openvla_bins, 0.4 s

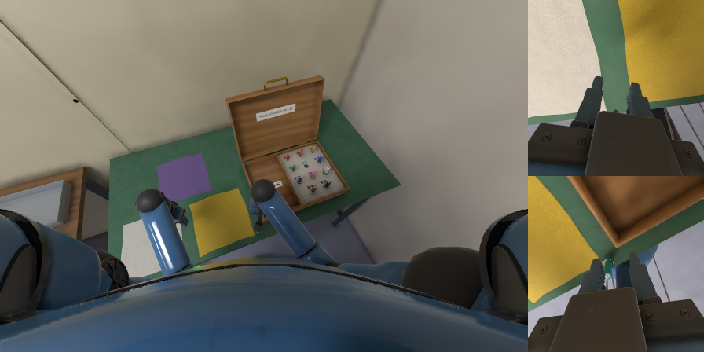R -1 157 783, 1 50 87, 100 0 -1, 35. L -336 186 765, 0 50 87, 100 0 -1, 35. Base. Head 0 60. Camera 874, 0 -50 -87

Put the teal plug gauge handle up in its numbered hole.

114 164 125 128 128 128 95 128 128 128 128 128 128 94 128 128 128 128 128
